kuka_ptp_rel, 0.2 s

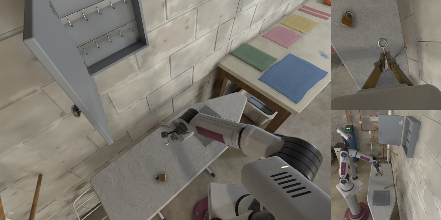R joints -52 9 112 2 40 99, 318 398 1039, 18 27 -94, 72 62 32, 7. Camera -91 336 1892, 56 12 -82, 10 -99 -7

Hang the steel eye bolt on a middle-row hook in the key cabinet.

PTP_REL {A1 -0.22, A2 -3.07, A3 -1.28, A4 1.28, A5 -1.54, A6 5.08}
GRIP(0.2)
